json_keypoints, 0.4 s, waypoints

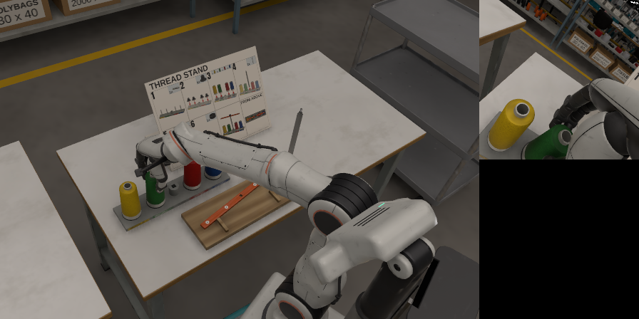R 590 -45 879, 0 2 -100, 94 -34 0, 41, tips 21 34 176, 34 95 178, 9 96 178, -14 60 80, -31 59 73. Base. Camera -15 523 1890, 34 -58 -74, -81 -58 8
{"arm": {"points": [589.9, -47.3, 999.4, 561.8, -34.6, 879.5, 618.8, -55.1, 879.3], "thumb": [21.4, 33.7, 176.4], "index": [34.2, 95.4, 178.1], "middle": [8.6, 96.0, 177.6], "ring": [-14.1, 60.3, 79.9], "little": [-31.4, 59.4, 72.5]}, "base": [0.0, 0.0, 0.000]}

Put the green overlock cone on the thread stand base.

{"arm": {"points": [589.5, -47.3, 997.0, 558.8, -33.8, 877.1, 620.6, -56.0, 876.8], "thumb": [21.4, 31.0, 176.7], "index": [34.2, 98.4, 178.2], "middle": [8.7, 99.0, 177.9], "ring": [-14.3, 60.6, 79.8], "little": [-30.5, 58.8, 72.2]}, "base": [0.0, -0.2, 0.000]}
